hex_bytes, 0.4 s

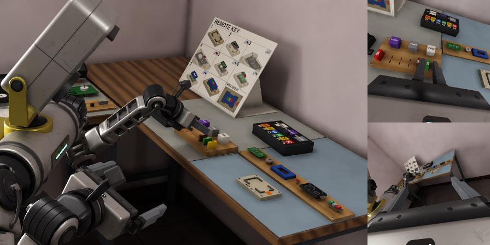R -51 504 928, 50 15 85, 77 37 -52, 110. L 109 717 1734, 72 58 40, 48 0 -88, 18. Base. Camera 792, 3 37 93, 100 -7 0

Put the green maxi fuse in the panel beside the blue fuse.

8008008008008008000007B78018E0800800800D50800800800
